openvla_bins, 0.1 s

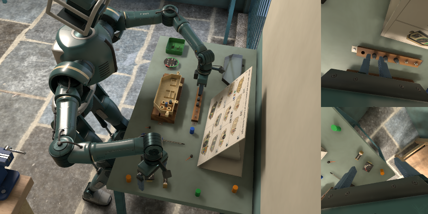R -30 261 1268, -3 67 74, -66 54 -52, 110. L 206 -87 1716, -3 68 73, -21 71 -67, 23. Base. Camera 1256, 3 -68 -74

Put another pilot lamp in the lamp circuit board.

128 128 128 128 128 128 255 128 131 132 128 128 128 54 128 128 128
